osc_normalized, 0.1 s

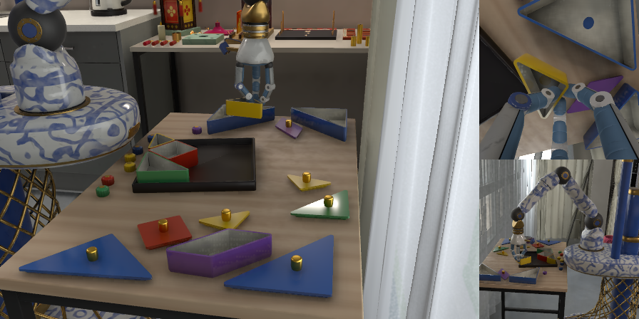R 481 176 89, -3 -2 -100, 81 58 -4, 5, tips 0 -6 146, 11 7 148, -11 7 147. Base. Camera 679 -902 409, -20 90 -40, 98 20 -3

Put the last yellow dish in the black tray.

[-0.042, -0.140, 0.018, -0.005, 0.007, 0.062, 1.00, 0.000, 0.000, 0.000, 0.000, 0.000, 0.000, 0.000, 0.000, 0.000, 0.000, 0.000, 0.000]
